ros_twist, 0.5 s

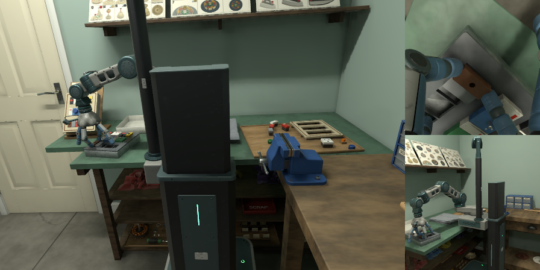R 232 560 60, -1 -7 -100, 99 -16 0, 38, tips 0 -28 156, 97 0 155, 0 29 156, -97 0 156. Base. Camera -894 -99 539, 92 10 -37, 8 -100 -6

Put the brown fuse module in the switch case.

twist: {linear: {x: -0.001, y: 0.001, z: -0.003}, angular: {x: 0.00, y: 0.00, z: 0.00}}
gripper: {position: 0.045}
thumb: {thumb_x: 0.000, thumb_y: -0.055, thumb_z: 0.022}
index: {index_x: 0.000, index_y: 0.000, index_z: 0.000}
middle: {middle_x: 0.000, middle_y: 0.085, middle_z: 0.048}
ring: {ring_x: 0.000, ring_y: 0.000, ring_z: 0.000}
cmd_vel: {linear: {x: 0.000, y: 0.000}, angular: {z: 0.000}}
